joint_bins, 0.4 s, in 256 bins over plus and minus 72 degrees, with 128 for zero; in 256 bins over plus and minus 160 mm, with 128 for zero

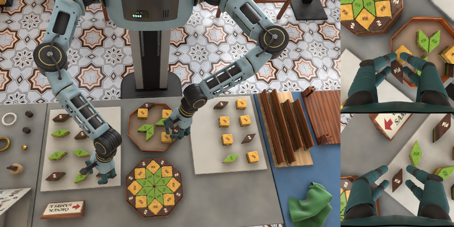R joints 82 22 -107 61 -112 70 8, 626 -218 833, 26 -29 -92, -76 -65 -1, 37, tips 19 -27 131, 19 26 131, -19 27 131, -19 -27 131. L joints 86 40 -111 106 -110 47 -66, 481 73 844, 25 -30 -92, -77 -64 0, 5, tips 19 13 128, 19 -8 127, -19 -21 131, -19 20 131. Torso joints 703. Base. Camera 823 -18 1808, -40 8 -91, 7 100 6

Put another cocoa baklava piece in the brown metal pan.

125 126 127 124 127 125 128 85 128 128 128 128 128 128 128 128 128 128 128 128 122 125 126 122 123 124 129 10 128 128 128 128 128 128 128 128 128 128 128 128 128 128 128 128
